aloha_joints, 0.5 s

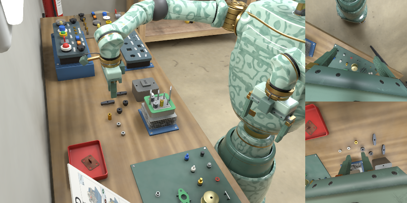R joints 104 37 -99 66 -118 107 11, 597 -297 142, -2 -1 -100, -29 -96 1, 31. L joints 131 39 -110 132 136 -88 112, 340 138 198, 0 -1 -100, 0 100 -1, 110. Torso joints 320. Base. Camera 958 368 740, -49 -59 -65, -80 59 6
[2.283, 0.682, -1.926, 2.308, 2.376, -1.545, 1.953, 1.00, 1.807, 0.648, -1.723, 1.151, -2.052, 1.871, 0.195, 0.28, 0.320, 0.000, 0.000, 0.000]

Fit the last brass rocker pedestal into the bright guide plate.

[2.283, 0.682, -1.926, 2.308, 2.377, -1.544, 1.953, 1.00, 1.658, 0.610, -1.703, 1.047, -2.054, 1.717, 0.208, 0.28, 0.320, 0.000, 0.000, 0.000]
